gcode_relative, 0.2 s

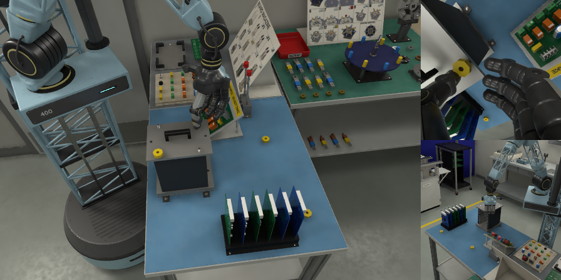R 430 397 229, 5 -12 -99, -39 91 -13, 37, tips 0 -65 176, 30 -2 169, 0 -4 169, -30 -2 169. Base. Camera 1075 29 928, -58 33 -75, 53 85 -4

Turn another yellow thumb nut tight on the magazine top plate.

G91 G1 X-15.1 Y-4.8 Z0.0 A0.0 B0.0 C0.0 S44.7
M100 (thumb) 0.0 -8.9 -0.9
